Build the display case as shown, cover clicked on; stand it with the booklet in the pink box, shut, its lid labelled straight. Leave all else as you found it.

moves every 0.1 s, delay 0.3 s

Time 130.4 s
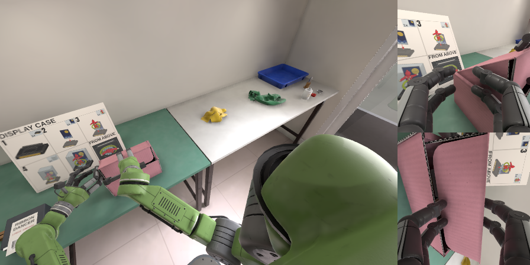C544 R427643348456560567467420550056t518465647i518537647m482537647r482463647e520633277 L389647340510513599599499490027t519521646i518478647m482478646r482522647e439643226 E463545

R505516494500500500500m500495499r500501499 L502506500
R504521494504500502500i500495499 L502502500
R503523496505500503500m500495499r500495501 L502498499
R502524498504499503500r500487503 L501493499
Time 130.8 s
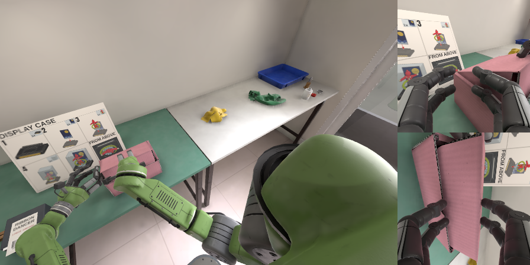C544 R428646345459566562464425556055t518465647i518536647m482536647r482470646e520632277 L389647340510513599599499490027t519521646i518478647m482478646r482522647e439643226 E463545

R501523499503499503500r500478506 L499491497500500501500
R501523500503500502500r500469508 L497493495r500499500
R500524501502500501500r500461510 L494495495r500498499
R500525501501499501500i500498500r500453510 L494497496r500497499
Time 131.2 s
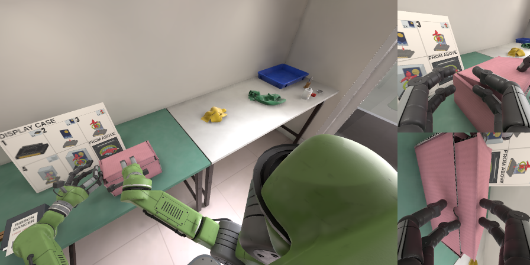C544 R428652344456560567467420550053t518465647i518534646m482534646r482490638e525635275 L389645340510514598599500490027t519521646i518478647m482478646r482525647e439643226 E463545

R499519503r500465506 L496499498
Ri500499501m500498500r500501499
Rm500499500r500513499
Rr500514499
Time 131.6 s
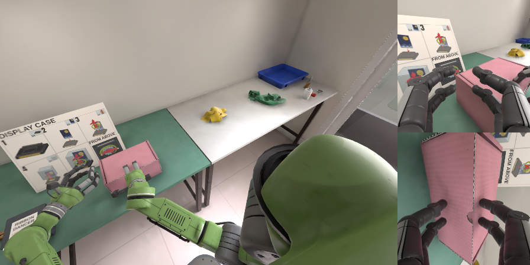C544 R429659344455557568468418548052t518465647i518533646m482533646r482451648e528637273 L387644337510514598599500490027t519521646i518478647m482478646r482522647e439643225 E463545

Ri500499500m500499500
Ri500499500m500499500
hold
Ri500499500m500500501 L501501501
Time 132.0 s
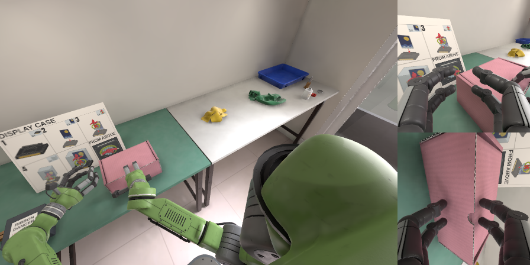C544 R429659344454557568468418548053t518465647i518534647m482534646r482464647e528637273 L387643337510514598599500490027t519521646i518478647m482478646r482522647e439643225 E463545

Ri500501500m500500501
hold
Rm500500499
Rm500500499
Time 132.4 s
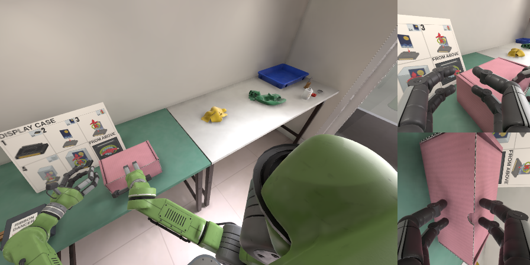C544 R429659344454557568468418548054t518465647i518535647m482535646r482464647e528637273 L387644337510514598599500490027t519521646i518478647m482478646r482522647e439643225 E463545

E505500
E523500
E552501
E585502
E615502
E636503
E647503
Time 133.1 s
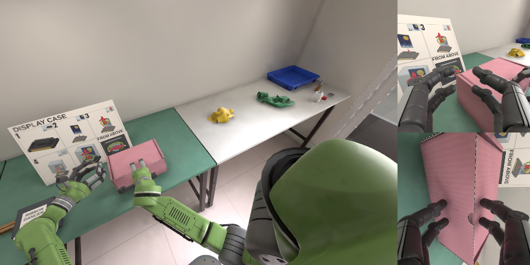C544 R444659352463557573475418551054t518465647i518535647m482535646r482464647e533637269 L401644351523514596597500477027t519521646i518478647m482478646r482522647e439643233 E470545

E646503
Rm500500501 E632503
E608502
E574502
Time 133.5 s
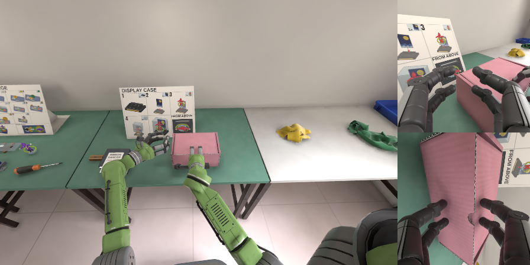C545 R519659364509557581507418557054t518465647i518535647m482535646r482464647e549637246 L483644386571514569569500428027t519521646i518478647m482478646r482522647e450643267 E503546

hold
hold
hold
hold
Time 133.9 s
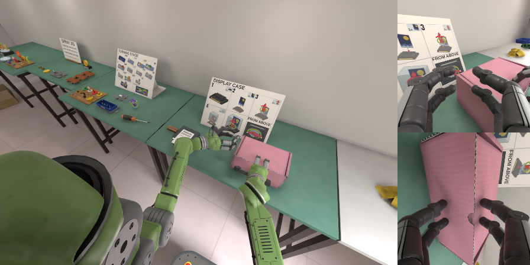C546 R575659344544557569531418548054t518465647i518535647m482535647r482464647e551637225 L552643379594514531531500405027t519521646i518478647m482478646r482522647e470642286 E529546

hold
Rm500499500
Ri500500499m500499499
R499496498t500505500i500495500r500505500 L496500499501500501500
R497490495 L488500499504501504500
R494484493500502502500t500506500r500505500 L476500498507502507500
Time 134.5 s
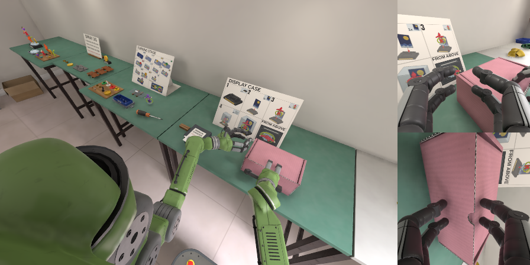C546 R579659341546557568532418547054t518465647i518535647m482535647r482464647e550637223 L557643377595514527528500404027t519521646i518478647m482478646r482522647e472642287 E531546

R492481493499505506500t500506500i500495500r500505500 L465500497510502509500
R490481494498507510500t500506500i500495500r500506500 L458501497513503512500
R489485496497509513500t500506500i500495500r500506500 L455501497514503513500
R490486498496510516500t500506500i500495500r500506500 L454503496513502514500
